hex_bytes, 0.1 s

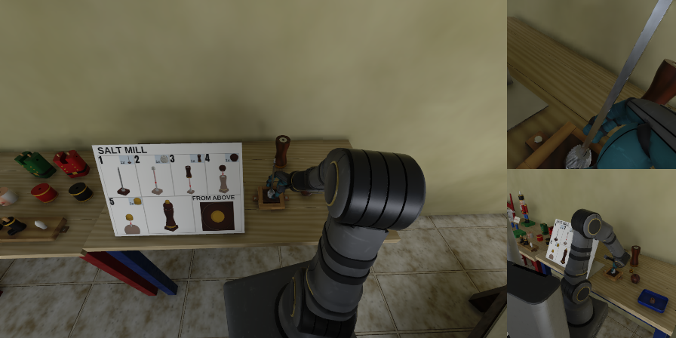R 67 599 439, -40 91 -8, -18 0 98, 40, tips 13 13 104, 20 66 105, 6 66 105. Base. Camera 1446, 0 74 67, 100 0 0

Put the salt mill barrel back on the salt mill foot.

8648037108008008005AF800800800800800800800800800800800800
